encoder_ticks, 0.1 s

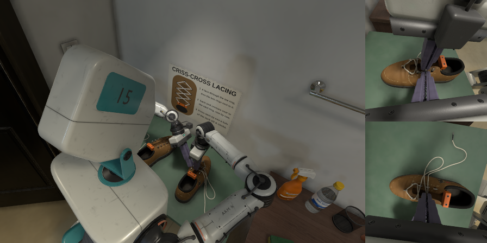R joints 101 17 -100 94 -79 83 -26, 442 -32 105, 0 0 -100, -98 -20 0, 3. L joints 97 38 -110 101 -51 44 148, 436 2 98, -10 -67 -73, -94 -19 29, 3. Torso joints 300. Base. Camera -52 -315 924, 56 46 -68, 70 -71 9
3201,2244,906,3116,1144,2988,1747,3,3155,2485,799,3195,1471,2544,3737,3,300,0,0,2048

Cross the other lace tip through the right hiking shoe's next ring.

3202,2244,906,3116,1144,2988,1747,18,3155,2493,799,3200,1471,2547,3734,0,300,0,0,2048
